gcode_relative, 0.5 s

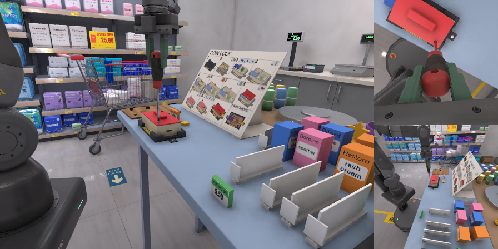R 379 187 227, 1 1 -100, 83 -56 1, 31. Base. Camera 370 -440 266, 14 93 -33, 99 -14 3

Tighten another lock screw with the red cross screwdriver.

G91 G1 X-0.1 Y0.5 Z6.4 A0.1 B0.1 C45.2 S0.0
